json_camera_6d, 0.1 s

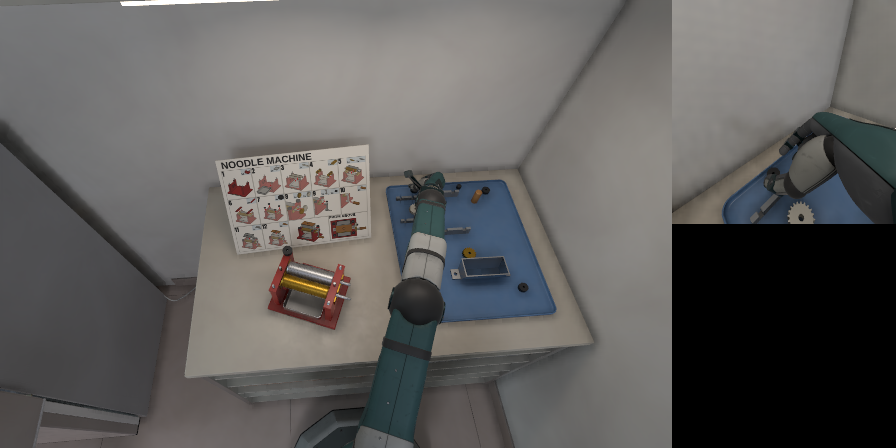R 262 -132 1165, -35 -7 94, 85 -45 28, 21, tips 15 21 124, 16 72 125, 6 43 74. Base. Camera 1012, 0 -53 -85
{"arm": {"position": [0.262, -0.132, 1.165], "rotation": [-0.398, -0.891, -0.218, 0.850, -0.447, 0.279], "gripper": 0.021, "thumb": [0.015, 0.021, 0.124], "index": [0.016, 0.072, 0.125], "middle": [0.006, 0.043, 0.074]}, "base": [0.000, 0.000, 0.000]}

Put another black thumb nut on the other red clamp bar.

{"arm": {"position": [0.275, -0.129, 1.196], "rotation": [-0.389, -0.893, -0.226, 0.855, -0.441, 0.273], "gripper": 0.021, "thumb": [0.015, 0.021, 0.124], "index": [0.016, 0.072, 0.125], "middle": [0.006, 0.043, 0.074]}, "base": [0.000, 0.000, -0.001]}
